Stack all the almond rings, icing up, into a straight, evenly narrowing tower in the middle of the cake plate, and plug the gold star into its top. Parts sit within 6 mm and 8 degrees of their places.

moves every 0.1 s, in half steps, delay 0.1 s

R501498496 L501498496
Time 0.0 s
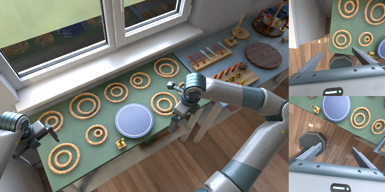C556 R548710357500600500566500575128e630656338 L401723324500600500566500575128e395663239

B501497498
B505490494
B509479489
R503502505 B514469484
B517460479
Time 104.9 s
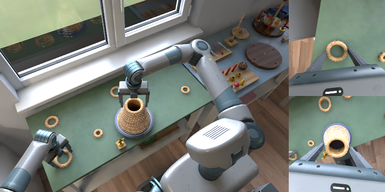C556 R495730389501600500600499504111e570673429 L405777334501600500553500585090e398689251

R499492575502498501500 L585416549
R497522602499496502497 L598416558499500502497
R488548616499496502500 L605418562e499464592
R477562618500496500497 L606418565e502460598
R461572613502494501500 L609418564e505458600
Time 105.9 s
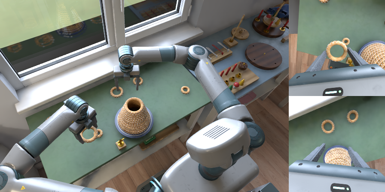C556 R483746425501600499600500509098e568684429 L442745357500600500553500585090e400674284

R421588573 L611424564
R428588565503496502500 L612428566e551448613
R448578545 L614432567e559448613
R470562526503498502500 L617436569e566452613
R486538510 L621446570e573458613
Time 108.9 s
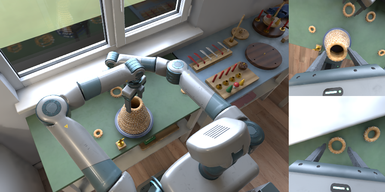C556 R466773442500600500599500513090e548698419 L496728389500600500553500585090e430658336

R501530498500500500496
R501520498
hold
hold
R501500498
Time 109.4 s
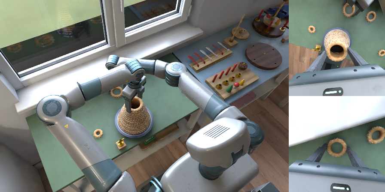C556 R466779442500600500599500513086e547701418 L496729390500600500553500585090e430659337

R502498497500500500497 L501498498500500500513
R502498497
R502498497500500500497
hold
R503498499500500500497 L501496498
L501482498
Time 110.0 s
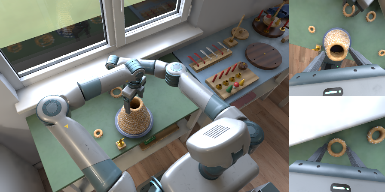C556 R466779442500600500599500513083e547701418 L496729389500600500553500585103e430659337

R503498499502500501497 L498464499
L475450498
R501496498 L446448496502502501497
R502484497500500500497 L408462496
R502464494 L381480493500502500497
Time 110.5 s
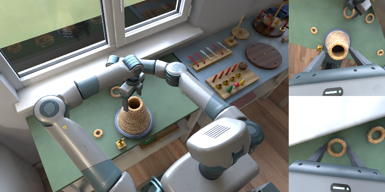C556 R466779442500600500599500513082e548701418 L492722390500600500554500584101e428656334

R509434482 L364502494500502500500e440522431
R517408470 L359520494500504500497e441530429
R527390458 L361534492
R532378449 L361542492499504502497
R536376443 L362548493
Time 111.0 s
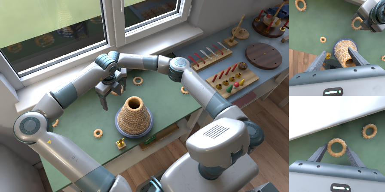C556 R468766438500600500599500513082e552694421 L466723389501600500555499583095e416660320

R536376440 L364552494501502503500
R537378438 L366558495502502501500
R539380435 L366560495502502501500
R542384430 L367562494502504501500e475540461
R545388425 L367562494
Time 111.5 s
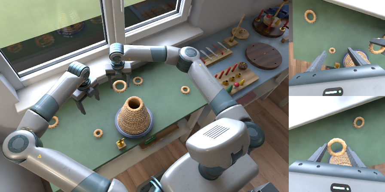C556 R475741426499600501599500513082e560681426 L438734388501600500557499582092e408670308

R548396417 L368562495501504503500
R553408408 L369562493
R560432398e530456505 L371564494
R565456390e529448502 L368562495501502503500
R567482386e529456502 L370562496
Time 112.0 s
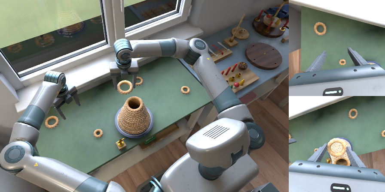C556 R484722410499600501599501513082e566670427 L410747387501600500559499581092e404678302

R564502391e522472502 L370564496501504503500
R551520416 L376568497
R533528448 L388570498
R516524475 L418566498502502501500
L452556498
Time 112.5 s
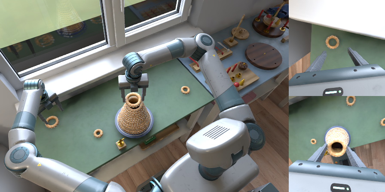C556 R495722391500600501599500513082e571664428 L384761386501600500561500580092e405686304

L481534500
R505500496
L503502499501500503500
hold
hold
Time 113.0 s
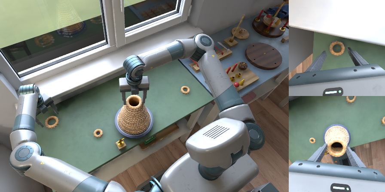C556 R496724389500600500599500513082e571665428 L377769386501600500561499579092e405690305

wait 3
L504496500
hold
hold
R503500499 L503508502500500500497
R503502499 L503522502
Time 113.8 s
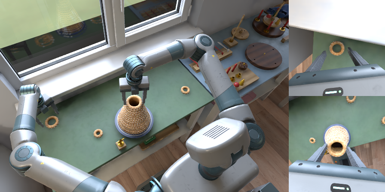C556 R496724389500600500599500513082e571665428 L377769386500600500561500579092e405690305

R504506500 L503538502500500500497
R504508500 L502544501
L502538501499500502497
R503502499 L503530499
L503518499500500500497
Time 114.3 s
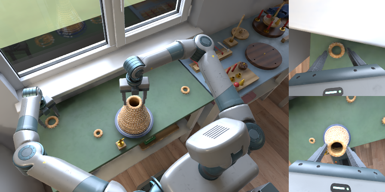C556 R496725390500600500599500513082e571666428 L377776387500600500561500579083e406694307

hold
hold
hold
R503498499500500500513 L503498499500500500497
hold
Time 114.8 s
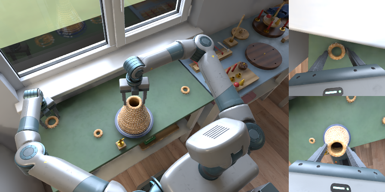C556 R496725390500600500599500513082e571666428 L377779387500600500561500579080e406695307

L503498499499500502497
hold
L503496499500500500497
hold
R503496499 L504494498500500500497
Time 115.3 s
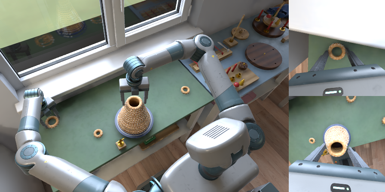C556 R496725390500600500599500513095e571666428 L377779387500600500561500579074e407695308

R503482499 L507480497500500500497
R503466502 L513462499
R504462519 L540438500502500501497
R505468541499498502497 L571420500
R507496575499496502500 L599412501
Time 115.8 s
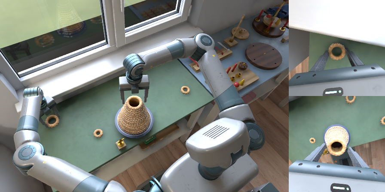C556 R496721390500600500599500513095e571664428 L379774387500600500561500579073e406693306

R510524604500492500497 L617412503e495450490
R510550622500492500497 L625414504
R511562628500492500497 L628416503498500499500
R510570627502492501497 L629418502
R511574625502492501497 L630416500
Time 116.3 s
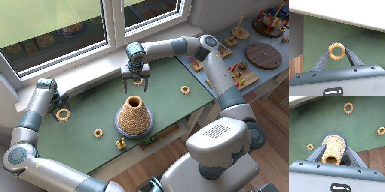C556 R497726410500600499599500517088e579670431 L401757388499600501561500579073e404682302

R509578624502492501497 L629416502
R510580622502492501497 L629416502
R509582620502490501500 L629418502e521452534
R509584620504490500500 L629416502
R508586619503492502500 L632418501
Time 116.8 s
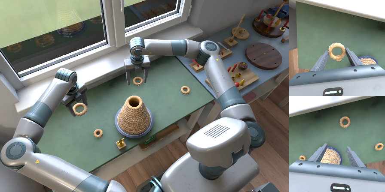C556 R498742436500600498597500523082e583680433 L427741388499600501561500579073e406674305

R509586617503492502500 L632420501
R507588611502492501500 L632424501
R508590600503492499500 L632428501
R504580571 L634432502e547454561
R502564542 L637438501e553450562
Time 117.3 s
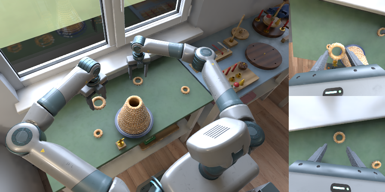C556 R499760459500600498596500529082e581690433 L454725389499600500561500579073e412663314

R501538517 L642450500e558454565
L645462500
L644482501
L637500501
L604520500
